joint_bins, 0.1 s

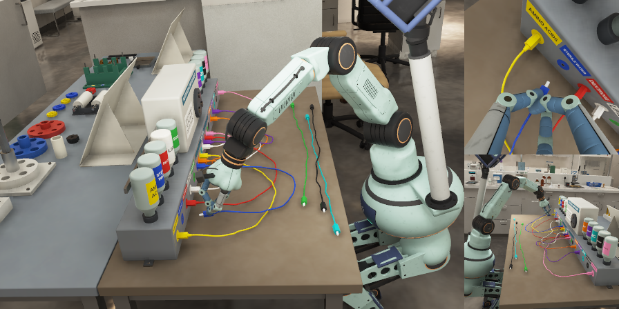R joints -36 21 79 -32 50 134, 585 300 75, 46 -2 -89, 9 -99 7, 5, tips 0 -6 145, -11 -6 126, -5 13 148. Torso joints 12. Base. Camera 560 1313 767, -4 -88 -47, -99 9 -9

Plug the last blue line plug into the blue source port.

130 133 122 127 128 133 0 128 128 128 128 128 128 128 128 128 128 128 128 128
